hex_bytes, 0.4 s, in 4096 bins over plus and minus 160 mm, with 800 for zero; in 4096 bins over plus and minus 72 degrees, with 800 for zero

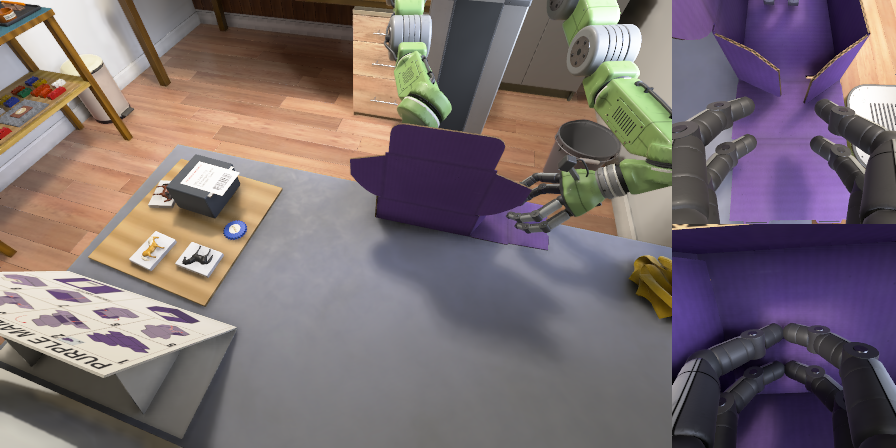R 141 630 528, 0 100 0, 95 0 -32, 0, tips 18 -8 143, 18 7 144, -18 7 144, -18 -7 144. L 369 588 461, -67 71 22, 31 0 95, 49, tips 18 33 147, 18 -33 147, -18 -33 147, -18 33 147. Base. Camera 645, -3 81 59, 100 4 0

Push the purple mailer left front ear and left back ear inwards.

800800800800800800E938007EF7F980082080680081E8068007E38068CF866A4F8218047DDAD18007E17FF80082C7FF80081F7FF8007E37FB800800800
